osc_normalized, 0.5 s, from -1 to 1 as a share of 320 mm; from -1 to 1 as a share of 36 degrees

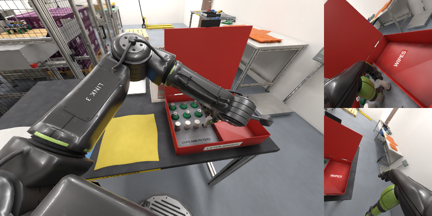R 454 -366 433, 0 0 -100, 100 0 0, 96, tips 15 -12 123, 21 106 124, 4 106 125, -13 107 122, -28 104 102. L 475 -60 81, 9 15 -99, -99 -10 -10, 15, tips 15 -28 124, 24 -58 125, 6 -59 126, -10 -43 56, -22 -42 51. Base. Head 20 46. Camera 98 25 485, 65 24 -72, 34 -94 0

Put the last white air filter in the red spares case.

[0.000, 0.000, 0.000, 0.000, 0.000, 0.000, -1.00, 0.000, 0.000, 0.000, 0.000, 0.000, 0.000, 0.000, 0.000, 0.000, 0.000, 0.000, 0.000, 0.000, 0.000, 0.000, 0.000, 0.006, -0.001, 0.000, 0.000, 0.000, 0.99, 0.000, 0.000, 0.000, 0.000, 0.000, 0.000, 0.000, 0.000, 0.000, 0.000, 0.000, 0.000, 0.000, 0.000, 0.000, 0.000, 0.000, 0.000, 0.000, 0.000]
